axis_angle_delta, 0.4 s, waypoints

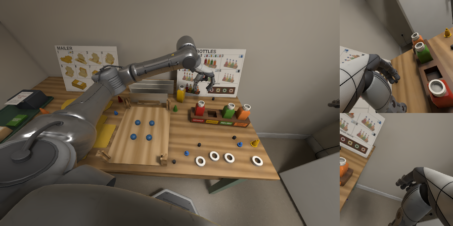R 538 -439 247, 0 0 -100, 100 0 0, 104, tips 9 -10 133, 25 112 135, 6 113 135, -11 113 131. L 669 26 153, 1 0 -100, -50 87 -1, 54, tips 13 -16 134, 25 -85 136, 6 -86 135, -11 -43 71. Base. Camera 129 24 531, 62 22 -75, 33 -94 0

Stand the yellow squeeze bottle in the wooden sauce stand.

right position: 0.0 0.0 0.0; rotation: -0.99 0.14 -0.08 0.1; middle: 0.0 0.0 0.0
left position: 3.3 11.9 -0.9; rotation: 0.36 0.09 0.93 1.0; gripper: 5.4; thumb: 0.0 0.0 0.0; index: 0.0 0.0 0.0; middle: 0.0 -0.1 0.0; ring: 0.0 0.0 0.0
base: 0.0 0.0 0.0
